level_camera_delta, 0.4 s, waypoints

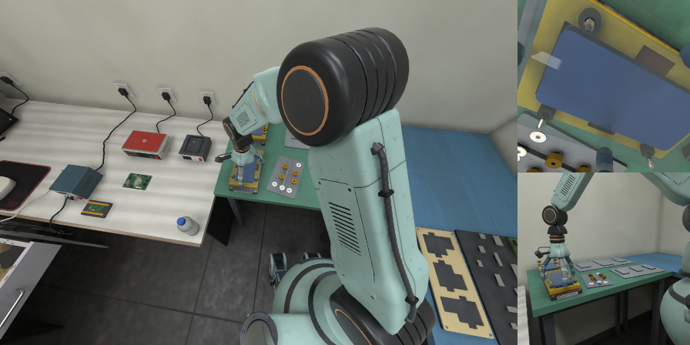R -58 626 369, 0 100 1, 16 -1 99, 134, tips 0 -74 148, 62 36 147, -68 40 148. Base. Camera 1503, 0 87 49, 100 0 0

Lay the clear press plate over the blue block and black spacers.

R501502500500500500485t500505502i488496502m510495503
